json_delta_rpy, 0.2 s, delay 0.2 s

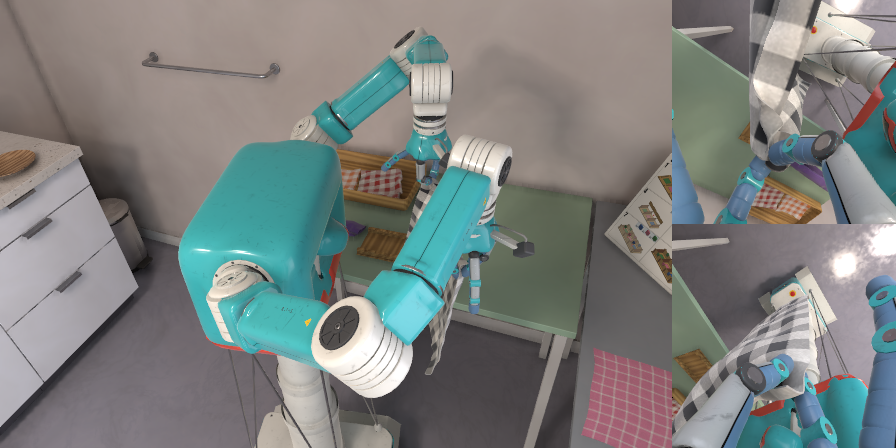R 403 -184 497, -3 7 -100, -98 -20 1, 0, tips 0 0 123, 76 0 122, 0 9 128, -75 0 122. L 328 55 500, 0 0 -100, -37 -93 0, 0, tips 0 -5 113, 99 0 106, 0 -17 119, -96 0 108. Base. Camera 368 -806 1095, -21 75 -62, 98 20 -9

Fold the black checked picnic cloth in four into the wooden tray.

{"base": {"forward": 6.8, "left": 4.0, "turn_left": -5.2}}
